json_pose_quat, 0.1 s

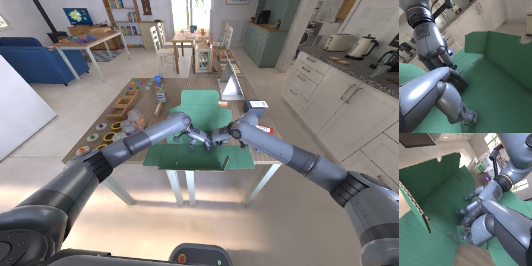R 591 -64 874, 28 -6 -96, 7 100 -4, 0, tips 14 38 123, 24 52 124, 6 52 124, -13 52 121. L 584 37 839, -1 -1 -100, -6 100 -1, 65, tips 17 -6 124, 27 -86 125, 6 -88 125, -16 -86 121. Base. Head 4 45. Camera 124 7 1421, 70 5 -71, 7 -100 0
{"right": {"position": [0.591, -0.064, 0.874], "rotation": [0.143, 0.034, 0.989, -0.027], "gripper": 0.000, "thumb": [0.014, 0.038, 0.123], "index": [0.024, 0.052, 0.124], "middle": [0.006, 0.052, 0.124], "ring": [-0.013, 0.052, 0.121]}, "left": {"position": [0.584, 0.037, 0.839], "rotation": [0.003, 0.028, -1.000, 0.005], "gripper": 0.065, "thumb": [0.017, -0.006, 0.124], "index": [0.027, -0.086, 0.125], "middle": [0.006, -0.088, 0.125], "ring": [-0.016, -0.086, 0.121]}, "base": [0.000, 0.000, 0.000], "head": [0.069, 0.792]}

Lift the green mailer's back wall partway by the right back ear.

{"right": {"position": [0.592, -0.063, 0.868], "rotation": [0.133, 0.036, 0.990, -0.028], "thumb": [0.022, 0.057, 0.116], "index": [0.023, 0.044, 0.121], "middle": [0.006, 0.048, 0.122], "ring": [-0.013, 0.048, 0.119]}, "left": {"position": [0.583, 0.039, 0.824], "rotation": [0.010, 0.024, -1.000, 0.014], "gripper": 0.043, "thumb": [0.013, -0.027, 0.122], "middle": [0.006, -0.085, 0.126]}, "head": [0.067, 0.794]}
